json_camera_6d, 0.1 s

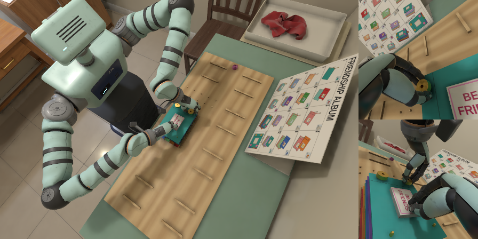R -32 27 734, 36 -8 93, 84 -41 -36, 0, tips 12 36 103, 19 42 105, 3 41 105. L 52 -37 753, 12 36 93, -98 -8 16, 22, tips 13 -22 104, 18 -56 106, 4 -56 106. Base. Camera 1551, -13 -36 -93
{"right": {"position": [-0.032, 0.027, 0.734], "rotation": [-0.409, -0.909, 0.084, 0.836, -0.410, -0.363], "gripper": 0.000, "thumb": [0.012, 0.036, 0.103], "index": [0.019, 0.042, 0.105], "middle": [0.003, 0.041, 0.105]}, "left": {"position": [0.052, -0.037, 0.753], "rotation": [-0.133, 0.930, -0.343, -0.984, -0.082, 0.160], "gripper": 0.022, "thumb": [0.013, -0.022, 0.104], "index": [0.018, -0.056, 0.106], "middle": [0.004, -0.056, 0.106]}, "base": [0.000, 0.000, 0.000]}

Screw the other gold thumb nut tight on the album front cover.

{"right": {"position": [-0.031, 0.028, 0.737], "rotation": [-0.407, -0.910, 0.084, 0.839, -0.409, -0.359], "gripper": 0.000, "thumb": [0.012, 0.038, 0.103], "index": [0.018, 0.039, 0.104], "middle": [0.003, 0.040, 0.105]}, "left": {"position": [0.053, -0.037, 0.753], "rotation": [-0.134, 0.931, -0.338, -0.983, -0.083, 0.163], "gripper": 0.007, "thumb": [0.013, -0.025, 0.104], "index": [0.018, -0.054, 0.105], "middle": [0.004, -0.054, 0.105]}, "base": [0.000, 0.000, 0.000]}
